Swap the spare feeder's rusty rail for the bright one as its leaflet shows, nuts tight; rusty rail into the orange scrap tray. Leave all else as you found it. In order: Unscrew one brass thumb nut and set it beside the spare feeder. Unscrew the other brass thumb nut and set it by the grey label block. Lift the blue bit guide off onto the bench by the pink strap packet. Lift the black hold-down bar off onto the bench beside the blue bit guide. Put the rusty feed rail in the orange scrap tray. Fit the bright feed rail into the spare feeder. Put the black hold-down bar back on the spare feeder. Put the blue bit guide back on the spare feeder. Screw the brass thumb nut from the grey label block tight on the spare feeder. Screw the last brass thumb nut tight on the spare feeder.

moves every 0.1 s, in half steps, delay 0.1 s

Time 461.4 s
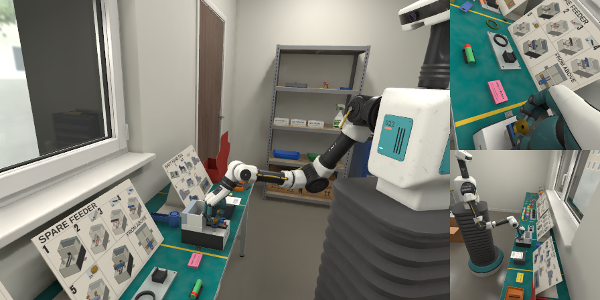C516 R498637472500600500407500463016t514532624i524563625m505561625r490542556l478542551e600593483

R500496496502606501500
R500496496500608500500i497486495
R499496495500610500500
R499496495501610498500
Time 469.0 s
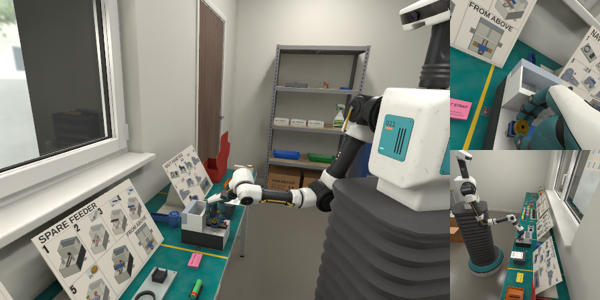C516 R499637471499600499421500561017t514532624i524563625m507563625r490543556l478542550e599599457

R498496496502610497500
R498496496503610499500
R499496497503610499500
R499496497501610498500
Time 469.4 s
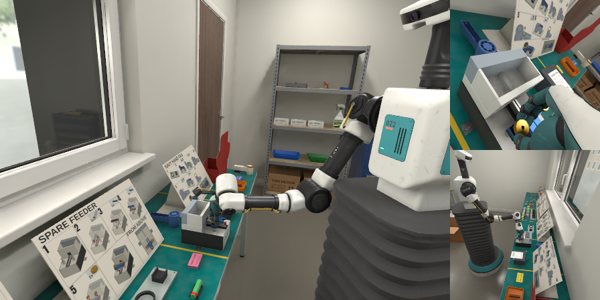C516 R498637471499600499489501599017t514531624i524563625m507563624r490543556l478542550e582593446

R498494499499608497500
R498494499499596497500
R498494499499586497500
R501494498501568498500
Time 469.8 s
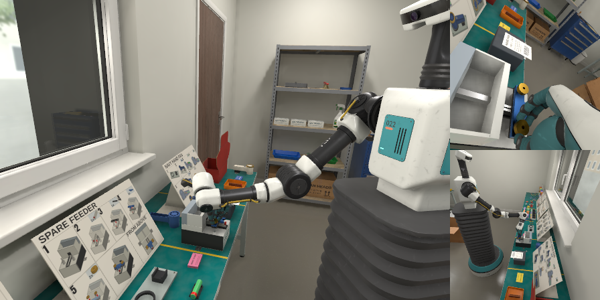C516 R498637471499600500561501579016t514532623i524563625m507563624r490543556l478542550e562578445

R501494498501536498500
hold
hold
hold
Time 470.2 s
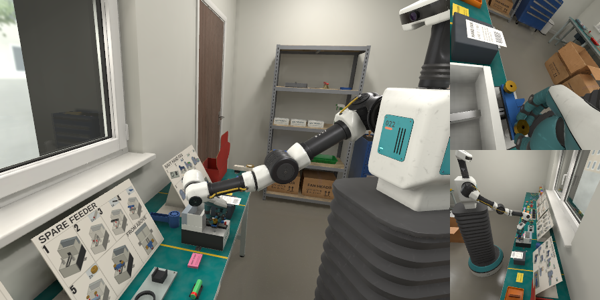C516 R498637471500600501583500556016t514532623i524563625m507563624r490543556l478542550e553568446

R501494498500496500500t503512496i499494498m499494497
R501494498500492500500t500501500i500499500m500499500
R503494499500478500500t500498500i500502500m500502500
R503496499500458500500t500496500i500503500m501504500
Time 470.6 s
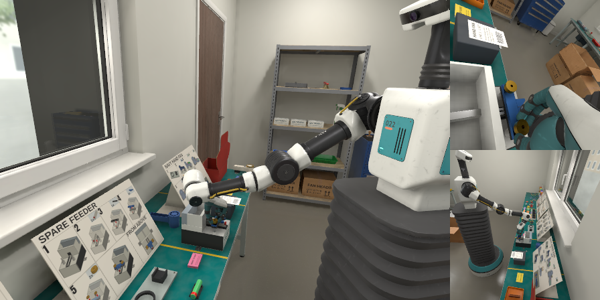C516 R498637471500600500581500558018t514531624i524564625m506564625r490543556l478542550e554569445

R504496498500430500500t500493500i500507500m500506500r500499502l500499501
R504496498500406500500t500493500i500506500m500507500r500498504l500499503
R505498496500394500500m500504500r500499503l501498506
R504498498500390500500t501498500m500501500r500499506l500499504
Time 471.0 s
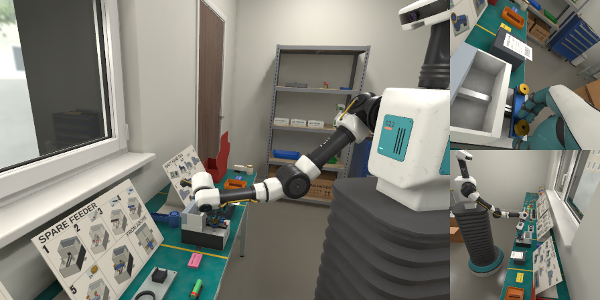C516 R498637471500600499545501589031t514524624i524570625m507570625r490542558l478541552e567582445

R504494498502390501500l500500502
R504490500502390501500l500500502
R504488500502388501500r500500502
R503488499502390501500r500500502
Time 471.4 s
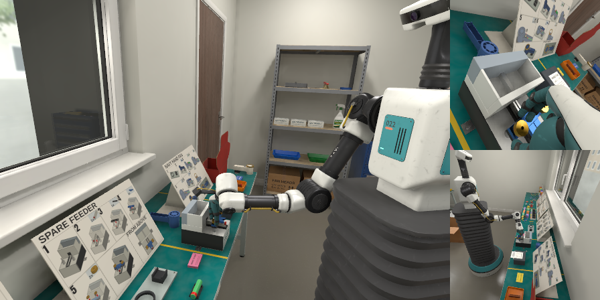C516 R498636471500600499476501597034t515522624i524571625m507572625r490541563l478540556e587595448

R501490498500390500500l501500502
R501494498500390500500r500500501
R501496498499390502500
R501498498497394501500t500500501l500499501
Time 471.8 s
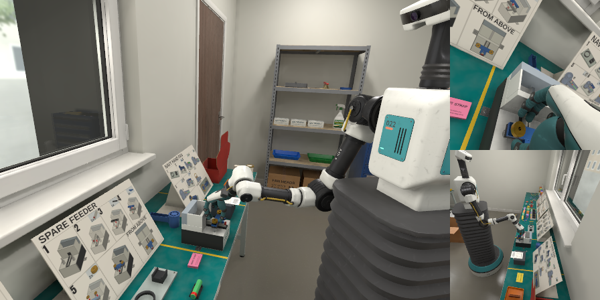C516 R498634471501600501409500541034t515522624i524571625m506571625r490541565l479540559e600599462

R498498499498396499500m500502501
R498500499498398499500m500503501
R498500499497400498500
R498500499497402498500
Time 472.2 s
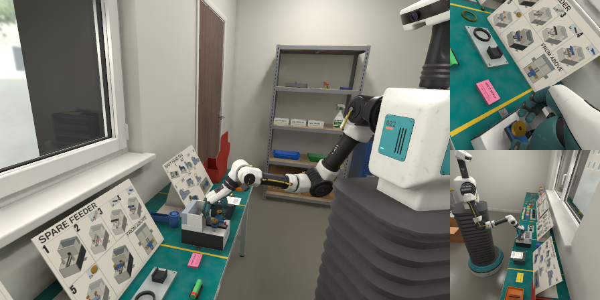C516 R499635471500600502406500465034t515522625i524571625m506571625r490541566l478539560e600594482

R497500501498404499500
R500504500498404499500m500499500
R500504500497402498500
R498502499497402498500
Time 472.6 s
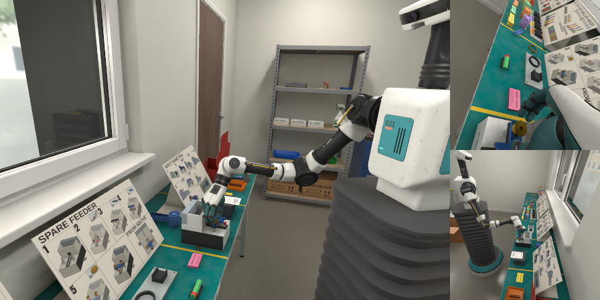C516 R498636471500600502445501417035t515522625i524571625m506572625r490541566l478539560e587586487

R499500497498404499500
R502498497499416497500
R502494497499434497500
R504494498501446498500
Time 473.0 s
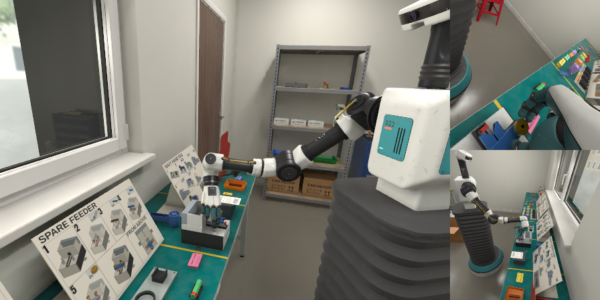C516 R498637472499600500512500401034t515522625i524571625m506571625r490541566l478539560e566577477

R504494498501448498500
R505494496501460498500
hold
hold
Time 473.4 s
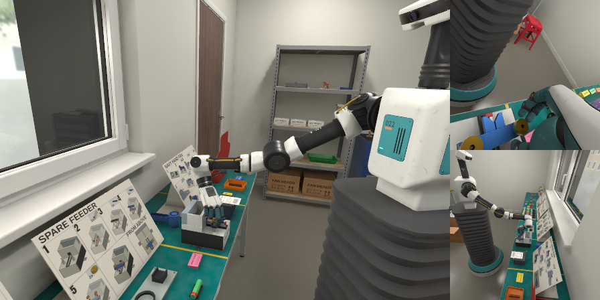C516 R497637471500600500552500415034t515522625i524571625m506571625r490541566l478539560e553565468

R505494499500500500500
hold
Rt500508500i500494500m500493500
R504496498t500513500i500489500m500488500
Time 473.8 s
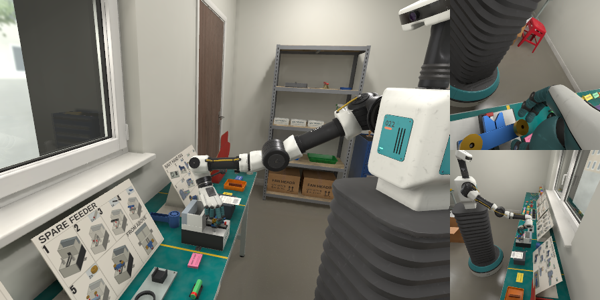C516 R498637471500600500554500416034t515522625i524571625m506571625r490541566l478539560e553564468

Ri500489500m500489500
Rt500504499i499499500m500499499
Rt501513495i498497498m500496497r500500498l501501498
Rt503522491i498492496m499491495r500500497
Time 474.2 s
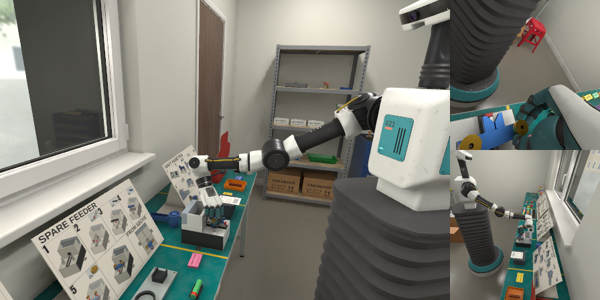C516 R498637471500600500554500416019t515530625i525564626m506563626r490541566l478539560e552564468

R504496498500504500500t503524491i498489496m499489495l501500497
R504496498502524501500t503524491i498487496m499487495r500500497l500500497
R504494498502542501500m500488495r500500497
R505494499499560502500r500500497l500500498
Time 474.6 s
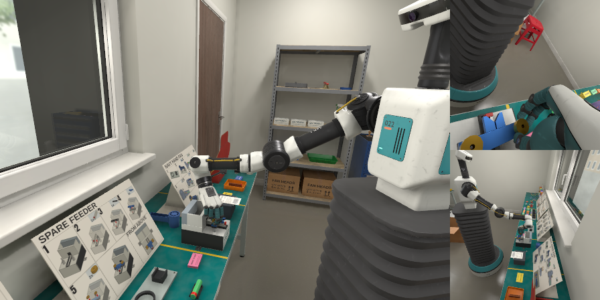C516 R498637471500600500547500412016t515533624i524565625m505563625r490541562l479539556e555568469

R505496499499574502500r500500497l501501498
R504496498500582500500
R504496498500592500500r500501497l500501498
R504496498499600502500
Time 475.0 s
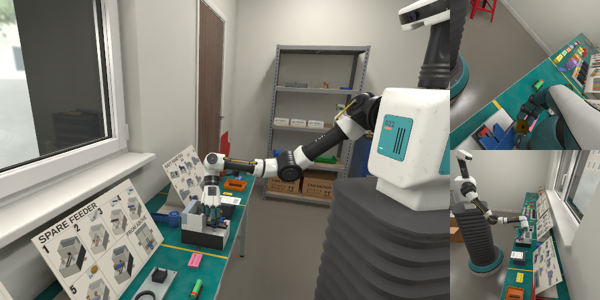C516 R498637472500600501506501400016t515532624i524564625m506562625r491541559l479540554e572580481

R505494496499602502500
R505496496499600502500r499501499l500501499
R502496497499600502500
R502496497501600503500
